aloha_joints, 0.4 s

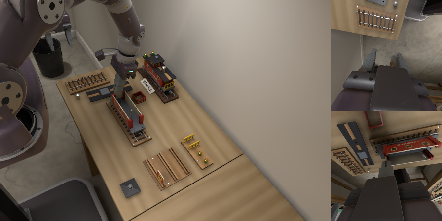R joints -32 56 27 65 12 44 24, 399 63 919, -25 1 -97, -1 -100 -1, 2. L joints 32 43 6 136 -3 -5 -119, 285 326 972, 0 -1 -100, -100 1 0, 57. Torso joints 853. Base. Camera 128 -558 1563, 42 52 -75, 84 -54 10
[0.550, 0.755, 0.104, 2.371, -0.055, -0.087, -2.072, 0.61, -0.565, 0.980, 0.472, 1.140, 0.204, 0.766, 0.411, 0.02, 0.853, 0.000, 0.000, 0.000]

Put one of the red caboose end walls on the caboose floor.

[0.550, 0.755, 0.104, 2.371, -0.055, -0.087, -2.072, 0.61, -0.566, 1.008, 0.473, 1.123, 0.207, 0.753, 0.409, 0.00, 0.853, 0.000, 0.000, 0.000]
